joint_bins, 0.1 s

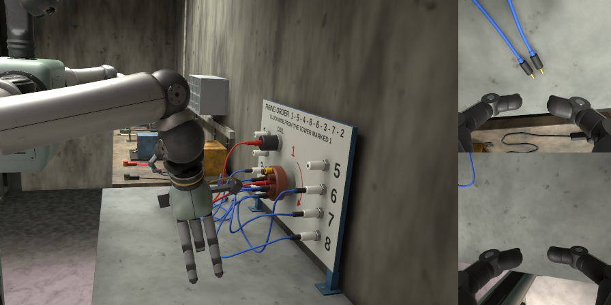R joints 98 91 -86 112 -81 18 -154, 441 -429 257, 21 34 -92, 1 -94 -35, 24, tips 0 -21 129, 23 103 129, 0 20 131, -23 103 129. L joints 101 66 -116 103 -80 -8 116, 472 457 118, 1 18 -98, -99 17 3, 24, tips 0 22 129, 23 -102 129, 0 -20 131, -23 -101 130. Torso joints 820. Base. Camera 297 -1124 602, 27 93 -23, 96 -26 6

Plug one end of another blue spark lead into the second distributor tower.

129 128 129 128 127 128 128 49 128 128 128 128 128 128 128 128 128 128 128 128 130 117 116 124 131 127 157 48 128 128 128 128 128 128 128 128 128 128 128 128 127 128 128 128
